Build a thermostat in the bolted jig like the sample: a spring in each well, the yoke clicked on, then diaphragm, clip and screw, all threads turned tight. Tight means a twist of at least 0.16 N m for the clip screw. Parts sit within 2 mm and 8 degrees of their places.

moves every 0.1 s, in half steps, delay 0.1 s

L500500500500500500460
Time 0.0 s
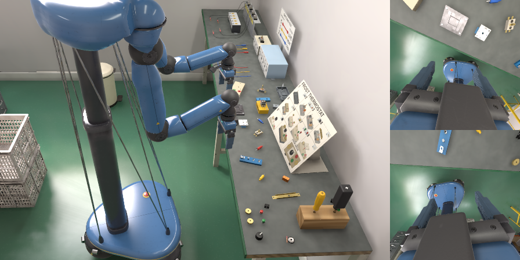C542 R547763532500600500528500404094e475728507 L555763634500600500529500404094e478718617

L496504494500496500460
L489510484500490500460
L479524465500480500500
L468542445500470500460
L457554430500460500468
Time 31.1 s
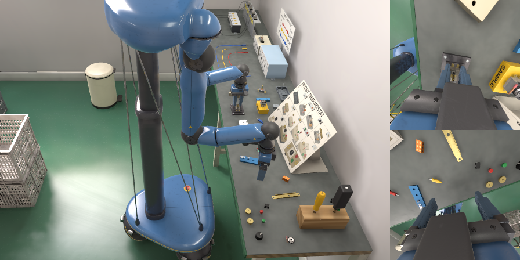C542 R586779501500600500482500402094e510740517 L579804652500600500600500505024e504740623

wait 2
L500486500500500500522
L504470500500496500500
L522452501500478500500
L546440504500456500500
L572438505500436500500
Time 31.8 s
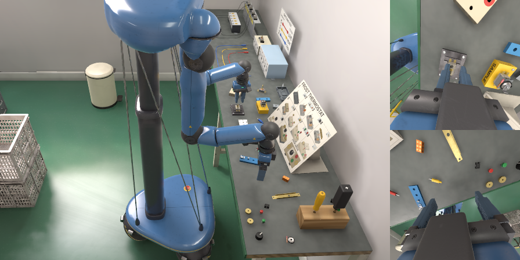C542 R586779501500600500482500402094e510740517 L582796653500600500599500517032e506740624

L592442507500422502500
L604450508500418502500
L612460510500418500500
L616476508500424498500
L616492508500430498500
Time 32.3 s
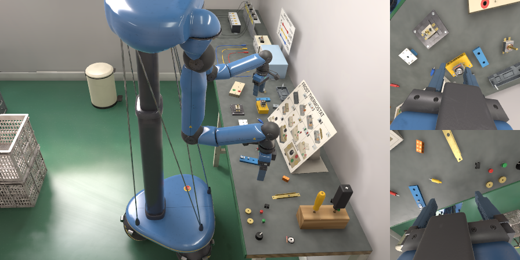C542 R586779501500600500482500402094e510740517 L610783655500600500562500579046e531736631

L610520508500440500500
L600546508500450500500
L574568505500468498500
L546578504500486496500
L524564503
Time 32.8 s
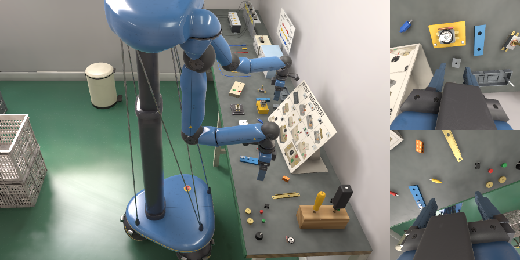C542 R586779501500600500482500402094e510740517 L635793656499600500521501598046e558723637

L510540502
L502520500
hold
L498502500
hold
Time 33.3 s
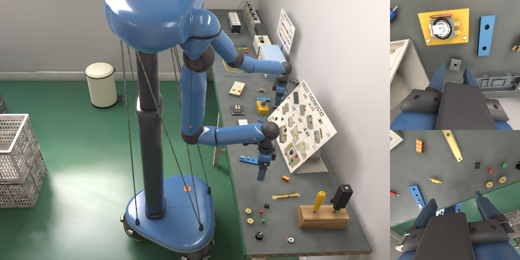C542 R586779501500600500482500402094e510740517 L638801656500600500521500598046e564719638

hold
hold
L500506500
L500516500
L500526502
L500532502
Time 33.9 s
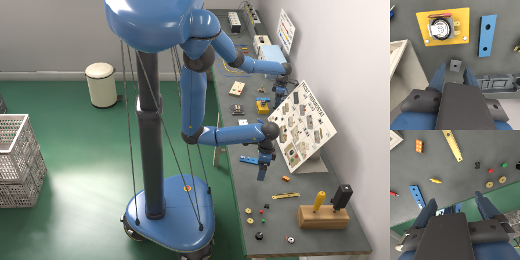C542 R586779501500600500482500402094e510740517 L638803656500600500521500598046e564718638

L500526502
L498518500
L500508500
hold
L498500500
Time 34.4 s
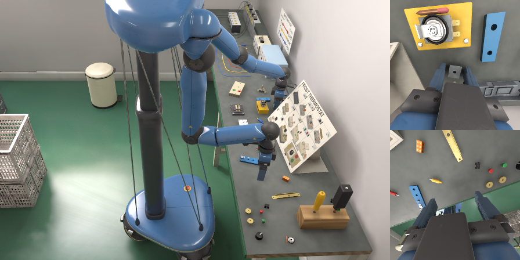C542 R586779501500600500482500402094e510740517 L638809657500600500521500598046e568714639

hold
L500500500500500502460
L500500500500500502460
L500498500500500500460
hold
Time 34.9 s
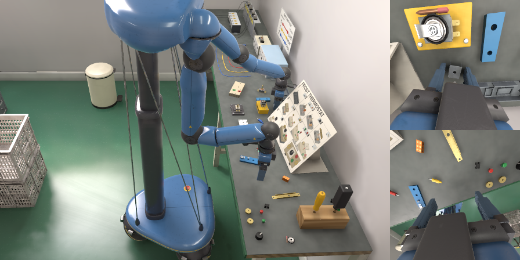C542 R586779501500600500482500402094e510740517 L638809657500600500521500598046e569713640

hold
hold
hold
L502500500500500500460
L500500500500500500470
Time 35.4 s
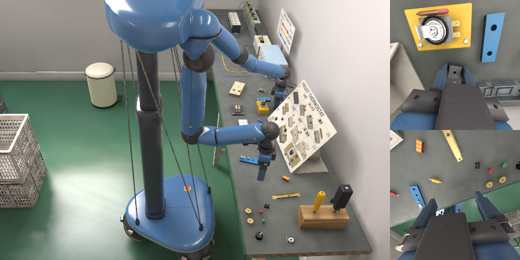C542 R586779501500600500482500402094e510740517 L637809657500600500521500598030e569714639

L500500500
hold
hold
hold
hold
L500486500
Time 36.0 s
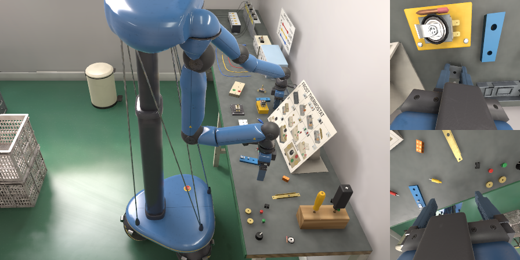C542 R586779501500600500482500402094e510740517 L638809657500600500521500598026e569713640

L500468500
L496444498500506500500
L488422496500514500500
L472414491500526500500
L456416488500540500500
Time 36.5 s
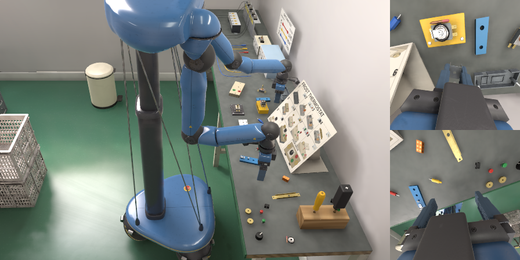C542 R586779501500600500482500402094e510740517 L636795656500600500528500596026e561721637

L435432486500550502500
L409456485500558502500
L389482484500564502500
L383504484500566502500
L383522484500566502500
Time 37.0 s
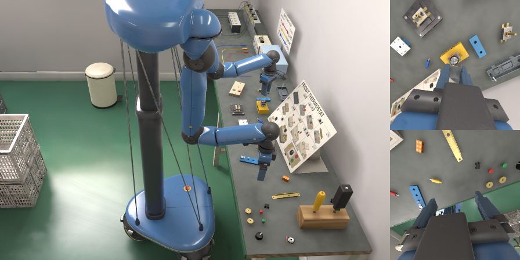C542 R586779501500600500482500402094e510740517 L613782652501600500573499569026e539734632

L383538484500566502500
L391546486500562502500
L405546487498558500500
L426540489498548500500
L452530492500532500500
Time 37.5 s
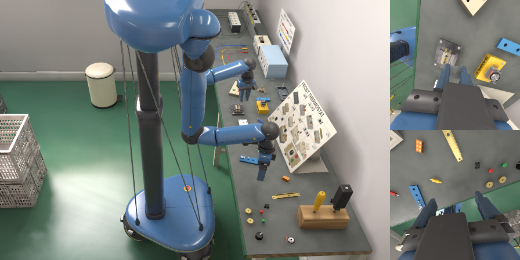C542 R586779501500600500482500402094e510740517 L584793649500600500599500517026e510740625

L474518495500518502500
L490506498
hold
hold
hold
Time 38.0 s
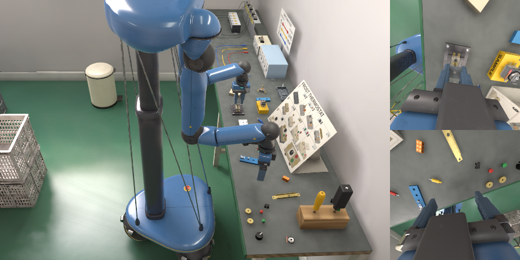C542 R586779501500600500482500402094e510740517 L579796648499600500600501505026e503740623

L498510500
L498520500
L500522500
L500520502
L500512502
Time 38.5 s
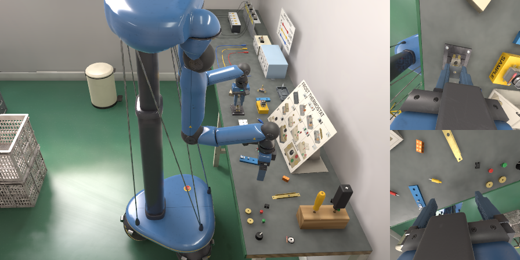C542 R586779501500600500482500402094e510740517 L579800648499600500600501505026e503740623

L500504500502500498500
hold
hold
hold
L500500500
L500506500
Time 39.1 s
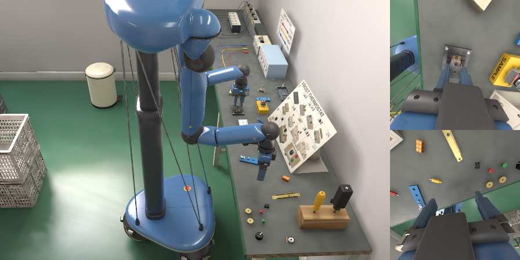C542 R586779501500600500482500402094e510740517 L579801648500600500600500505026e503740623

L500512500
L500514500
L500514500
L500508500
L500502500
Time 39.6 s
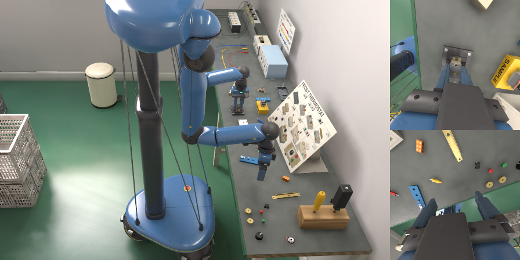C542 R586779501500600500482500402094e510740517 L579804648500600500600500505026e503740623

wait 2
L500508500
L500514500
L500518500
L500520500
L500522500
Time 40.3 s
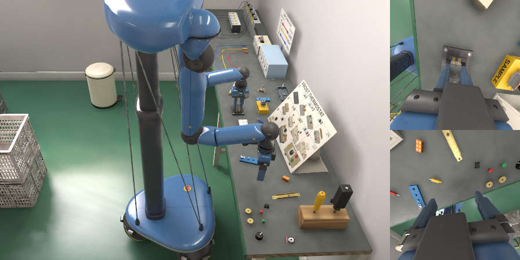C542 R586779500500600500482500402094e510740517 L579805648501600501600499505026e503740623

L500520500
L498514500
L498508500
L498506500
hold
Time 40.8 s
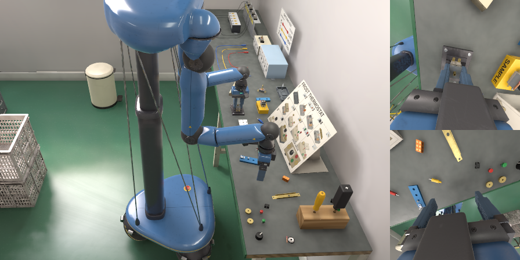C542 R586779501500600500482500402094e510740517 L579804648500600501600500505026e503740623

hold
L500500500
hold
hold
hold
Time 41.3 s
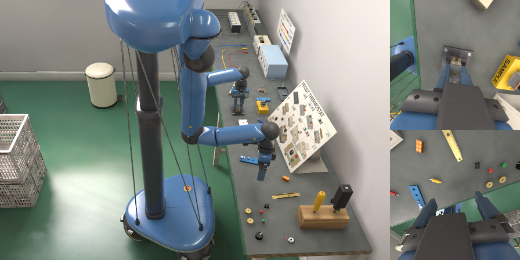C542 R586779501500600500482500402094e510740517 L579804648500600500600500505026e503740623

hold
hold
hold
hold
L500500500500500500510
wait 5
L500494500
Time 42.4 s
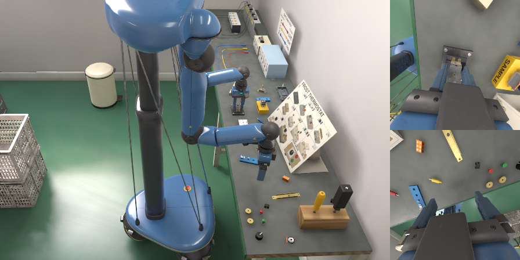C542 R586779501500600500482500402094e510740517 L579804648500600500600500505036e503740623

L500488500
L498484498
L498484498
L500490500
hold
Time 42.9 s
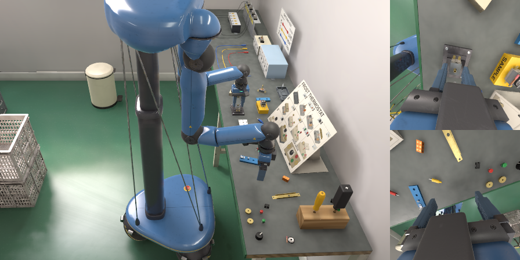C542 R586779501500600500482500402094e510740517 L579801648500600500600500505036e503740622

hold
hold
L500500500500500500477
hold
hold
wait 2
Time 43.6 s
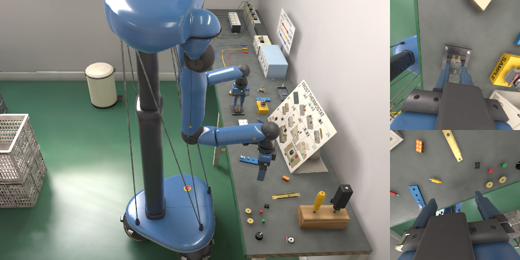C542 R586779501500600500482500402094e510740517 L579801648500600500600500505021e503740623

hold
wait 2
L500502500
L500508500
L500512500
L500514500
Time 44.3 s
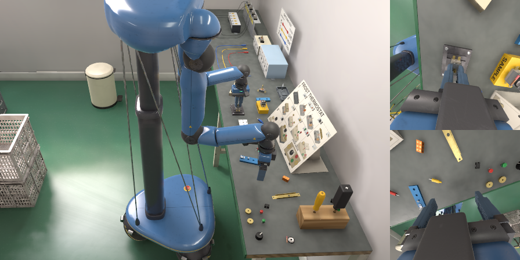C542 R586779501500600500482500402094e510740517 L579802648500600500600500505013e503740623

L500520500
L500526500
L498530500498500502500
L498534500
L500534500
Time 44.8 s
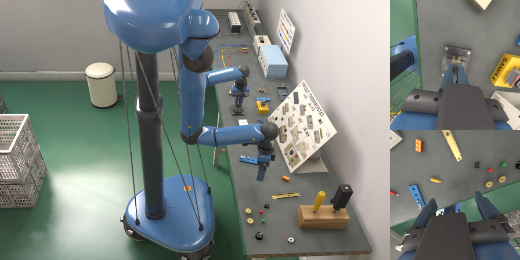C542 R585779500500600500482500402094e510740517 L579802648500600500600500505013e503740623

hold
L498536500
hold
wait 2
L498526500
L498518500
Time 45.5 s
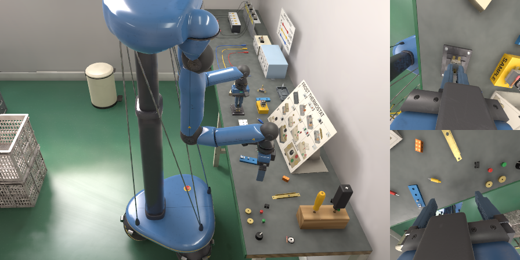C542 R585779500501600500482500402094e510740517 L579802648500600501600500505013e504740623

L498516500
hold
hold
R506502490500500500460 L500500500
R513506476500500500460 L496484502500502500500
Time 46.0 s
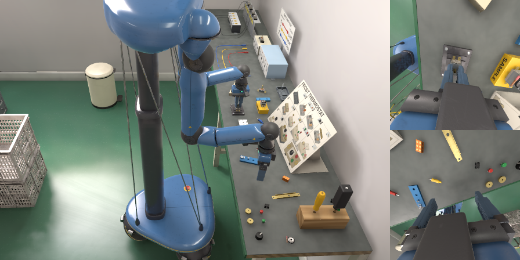C542 R586779500500600500482500402094e510740517 L579802648500600500600500505013e503740623

R522510455500500500460 L487460520500506500500
R530514433500500500461 L472444543500512500500
R533518413 L456440566500520500500
R538520403 L445442580500524500500
R542522400498498500500 L443446584500524500500
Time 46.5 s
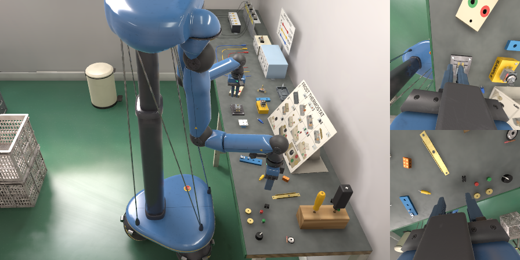C542 R593783483500600501482501402047e519740514 L571789659500600500600500493013e502740621

R542522400 L451454576500522502500
R542524400 L466466555502518502500
R542528400 L479480535502510502500
R540532402 L489490516502504502500
R539538405
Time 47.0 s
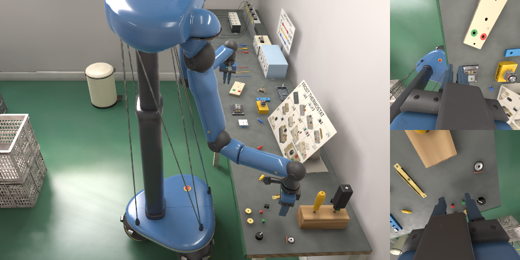C542 R604790455500600500483500401046e536735501 L562780675500600500598500478013e504740622

R535544417500498500500 L500500500500500500500
R530544435
R520534457
R511522476498500498500
R504510492
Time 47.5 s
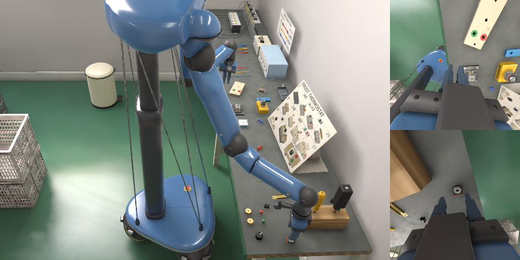C542 R612800437499600501484501401046e550726486 L562780675500600500598500478013e505740622

R500502498
hold
hold
R502508500
R502518498
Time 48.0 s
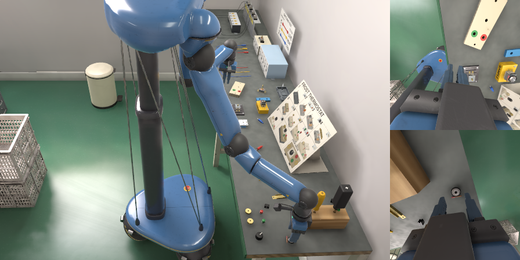C542 R612801436500600500484500401046e551725485 L561780675500600500598500478013e505740622

R502530496
R502536496
R502530498
R500520498
R500510500
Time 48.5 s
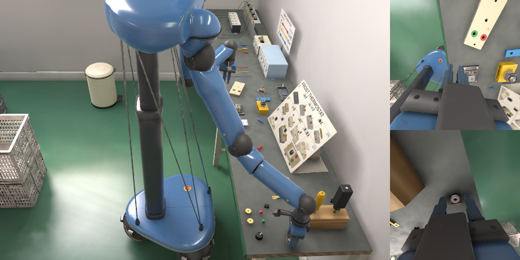C542 R613809435500600500484500401046e554723483 L561780675500600500598500478013e505740622

hold
R500500500
hold
hold
R500500500500502500480
hold
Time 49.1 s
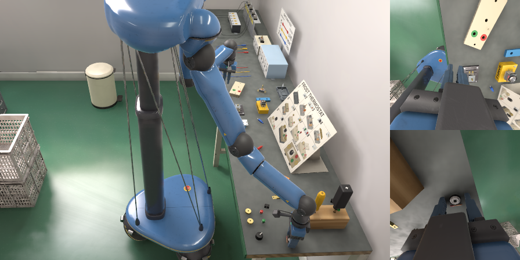C542 R613810435500600500484500401046e555722482 L561780675500600500598500478013e505740622

hold
hold
hold
hold
R500498500500500500497
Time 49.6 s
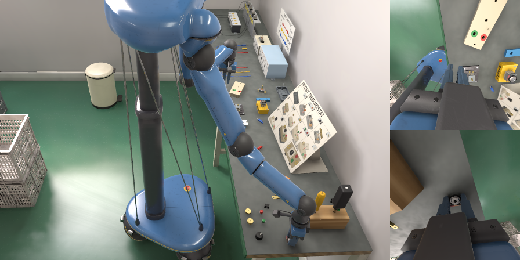C542 R613810435500600500483500401028e555722482 L561780675500600500598500478013e505740622

hold
hold
hold
R498486500
R498468504
R493446518500510500500
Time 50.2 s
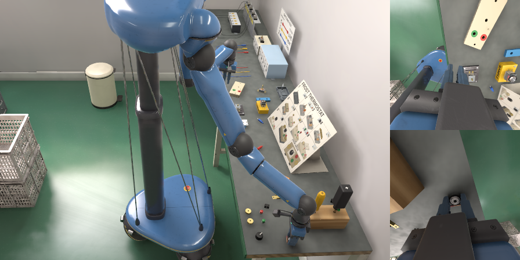C542 R613809435500600500483500401028e554722482 L561780675500600500598500478013e505740622

R481428539500522500500
R466434567500532500500
R455452594500542500500
R448474608500546500500
R446494610500544502500
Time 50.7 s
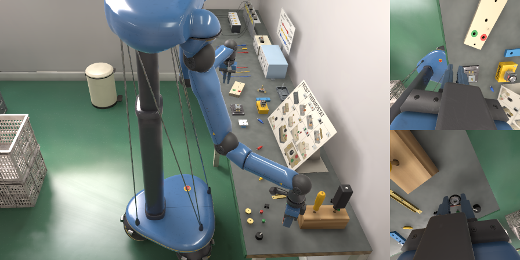C542 R606793449501600500461500408028e541733496 L561780675500600500598500478013e505740622

R450510602502540502500
R455518590502534500500
R468516565502524500500
R481510539502516500500
R493506518
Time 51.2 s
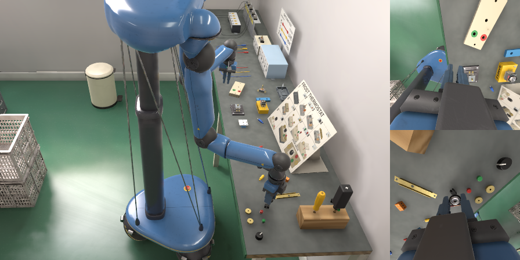C542 R594795475500600500432500426028e523739511 L561780675500600500598500478013e505740622

hold
hold
hold
hold
B499504506
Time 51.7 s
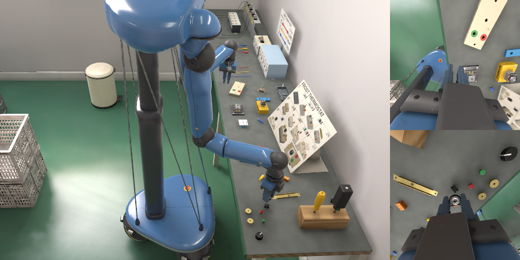C542 R593796477500600500430500429028e521739512 L561780675500600500598500478013e505740622

B498510515
B496518526
B495525536
R498494508498500500500 B493532546
B492537554
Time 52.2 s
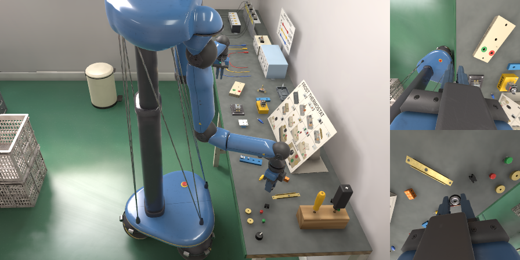C542 R599796495500600501437501422028e523739521 L549780689500600500599500487013e499740630

B490541561
B489544567
B488548572
B487550575
R496498500 B486550576
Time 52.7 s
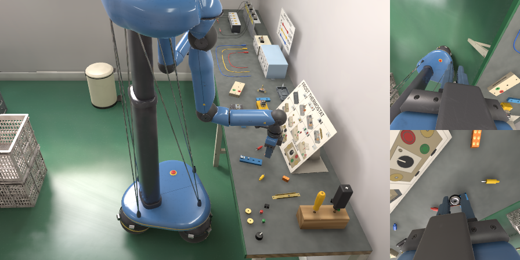C542 R605796549500600500458500409028e526739554 L508780724500600500599500512013e476740653

B487550576
B488549574
B488547570
B489544566
B490540560
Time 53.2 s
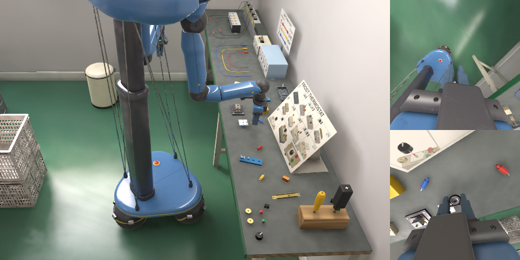C542 R595796609500600500486500401028e518739591 L453780750500600500592500540013e442740672

R500500498 B492535553
B493530544
B495523535
B497516525
L504496496 B499509514
